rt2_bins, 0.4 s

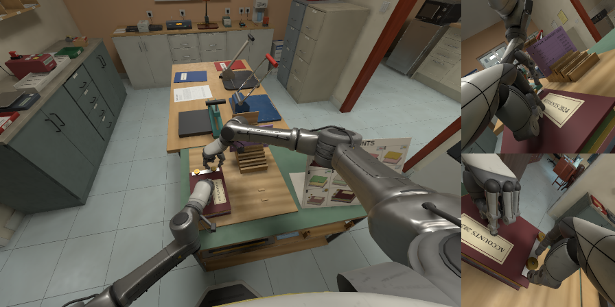R 638 -25 957, 1 0 -100, -3 100 0, 19, tips 14 26 134, 17 75 136, 7 47 80, -11 43 71. L 534 -3 930, 52 -24 -82, -75 33 -57, 0, tips 22 -48 87, 19 -52 135, 7 -47 80, -11 -43 71. Base. Head -10 48. Camera 134 -14 1603, 66 -12 -75, -17 -98 0

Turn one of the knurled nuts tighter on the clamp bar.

0 128 128 117 128 129 172 208 128 128 128 128 128 128 128 128 128 128 128 128 128 128 128 128 128 128 255 128 128 128 128 128 128 128 128 128 128 128 128 128 128 128 128 128
